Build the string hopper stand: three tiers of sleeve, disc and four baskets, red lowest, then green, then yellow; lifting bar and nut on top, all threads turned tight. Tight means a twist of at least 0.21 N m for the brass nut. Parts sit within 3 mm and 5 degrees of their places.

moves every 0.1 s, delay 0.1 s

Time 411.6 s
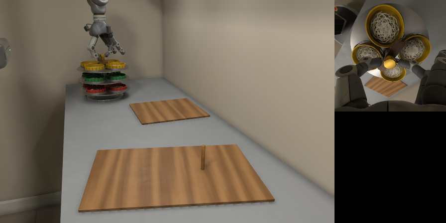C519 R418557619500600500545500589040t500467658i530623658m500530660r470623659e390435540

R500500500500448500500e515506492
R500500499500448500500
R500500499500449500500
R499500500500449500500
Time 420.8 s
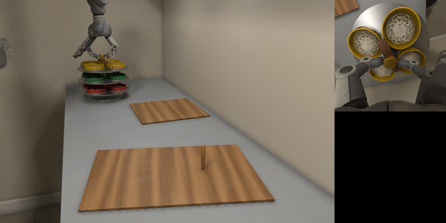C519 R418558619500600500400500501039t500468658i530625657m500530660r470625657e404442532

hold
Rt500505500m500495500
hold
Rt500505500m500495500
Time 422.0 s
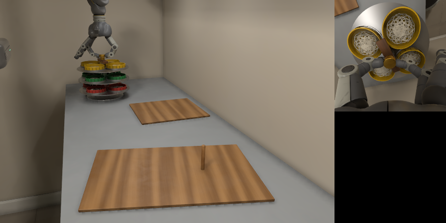C519 R417558619499600500400499502025t500473657i530618662m500521659r470620661e405443533

R500499500500527500500i500492506r500492506
R500499500500539500500i500492505r500492505e485490508
R500500500500548500500i500492505m500476487r500492505
R500500500500551500500i500492505r500492505
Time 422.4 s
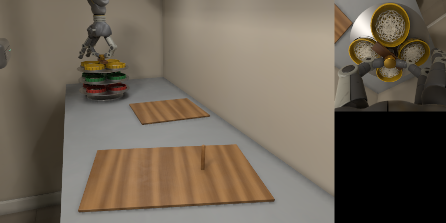C519 R418558619499600500412499547024t500474657i530608669m500521660r470609669e402441534

R500500499500551500500t500515493i500492505r500492505
R500500499499551500500i500492504r500492505
R499500499499552500500
R499500499500552500500
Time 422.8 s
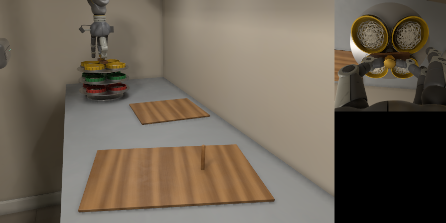C519 R418558619500600500472500596024t500474657i530599675m500521660r470600674e396438537

R499500499500551500500i500497501r500499500
R499500500500551500500
R499500500500553500500
R499500500500553500500r500498501
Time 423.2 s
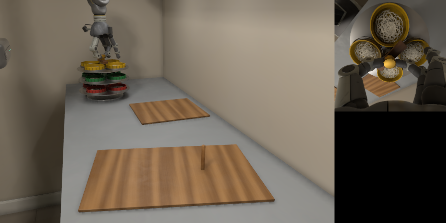C519 R418558619500600500550500587024t500474657i530595676m500521660r470598675e390436541

R499500500500553500500
R499500500500554500500
R499500500500554500500
R499500500500554500500
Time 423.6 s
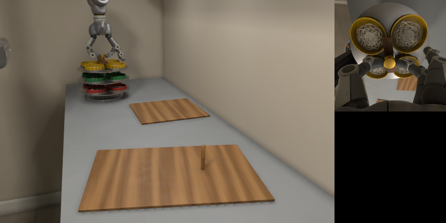C519 R418558619500600501598500522024t500474657i530595676m500521660r470596676e384434544

R499500500500554500500
R499500500499554500500e487500508
R499500501499553500500
R499500501500553500500
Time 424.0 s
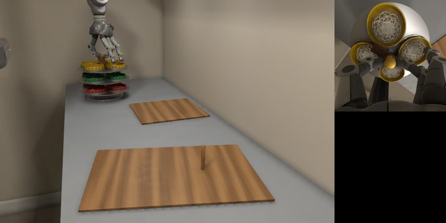C519 R418558618500600500582500442024t500474657i530595676m500521660r470596676e377433548

R499500500500555500500
R499500500500556500500
R500500501500557500500
R500500500499556500500
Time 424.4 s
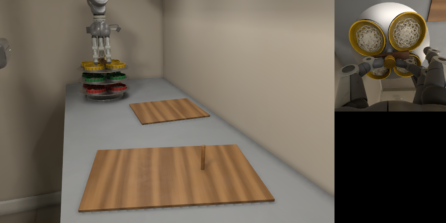C519 R418558618500600500510500401024t500474657i530595676m500521660r470596676e370433552

R499500500499539500500
R500500500500516499500
R500500500
R500500500500501500500
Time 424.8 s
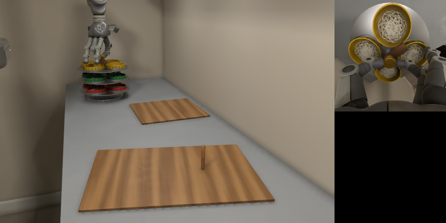C519 R418558619500600500465500406024t500474657i530595676m500521660r470596676e365435555

hold
hold
Rt500510495m500484492
Rt500502499m500496499
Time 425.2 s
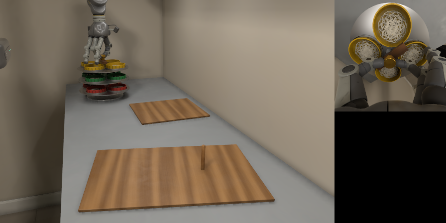C519 R418558619500600500465500406024t500474657i530595676m500521660r470596676e365435555

Rt500499500m500501500
Rt500498500m500502500
Rt500498500
hold
hold
Rt500499500
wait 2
Rt500499500m500501500
R500498500t500491502i500513493m500512501r500513493
R500490500t500488509i500520489m500522514r500517490
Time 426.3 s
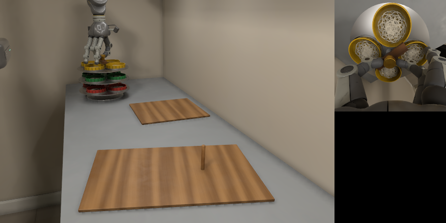C519 R418558619500600500464500407031t500470657i530595676m500525660r470596676e365435555

R500481500t500483517i500520488m500519516r500516490
R500477499i500517488r500515489
R499476497i500511491r500513490
R492478486500500501500r500510492
